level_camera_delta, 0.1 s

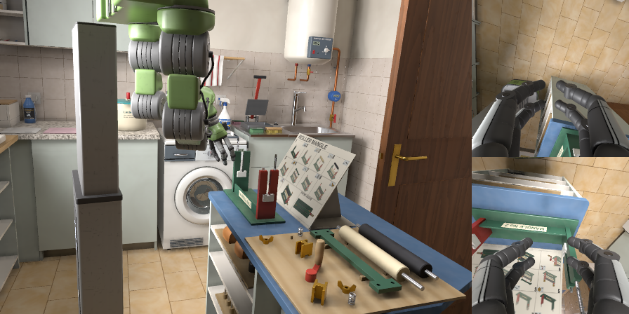R -23 348 1441, 37 92 13, -42 4 91, 55, tips 18 -35 147, 18 35 147, -18 35 146, -18 -35 146. L -239 328 1758, 0 100 0, 85 0 52, 16, tips 18 16 147, 18 -16 147, -18 -16 147, -18 16 147. Base. Camera 524, 1 23 97, 100 -6 0

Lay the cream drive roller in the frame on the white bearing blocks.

R496473445493487501501i500500500m500501500r500500500 L500500500500500500500t500500500i500500500m500500500r500500500 B500500500
